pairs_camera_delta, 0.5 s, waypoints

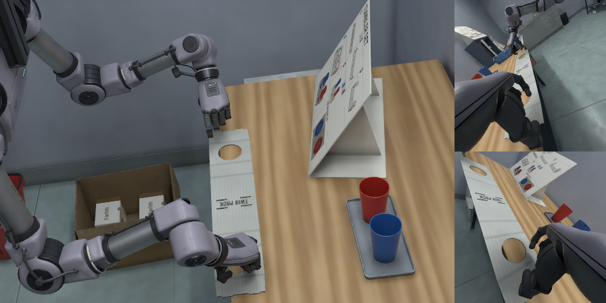R 28 260 1569, 14 71 69, 76 -52 38, 26, tips 15 18 108, 23 75 110, 5 44 74, -11 40 66, -27 37 59. L -42 -57 1938, 12 83 55, -18 -53 83, 33, tips 16 -14 111, 24 -80 112, 5 -43 74, -11 -40 66, -27 -38 59. Base. Camera 1253, -12 -75 -66

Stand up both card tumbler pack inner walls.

R: position x=-38 y=+27 z=-23 rotation rx=-1.3 ry=-32.0 rz=-31.6 grip=+7 thumb thumb_x=+0 thumb_y=-4 thumb_z=+3 index index_x=+0 index_y=+4 index_z=+3 middle middle_x=+0 middle_y=+0 middle_z=+0 ring ring_x=+0 ring_y=+0 ring_z=-1 little little_x=+0 little_y=+1 little_z=+0 | L: position x=+0 y=+0 z=+0 grip=-1 thumb thumb_x=+0 thumb_y=+0 thumb_z=+0 index index_x=+0 index_y=+0 index_z=+0 middle middle_x=+0 middle_y=+0 middle_z=+0 ring ring_x=+0 ring_y=+0 ring_z=+0 little little_x=+0 little_y=+0 little_z=-1 | base forward=+0 left=+0 turn_left=+0.0
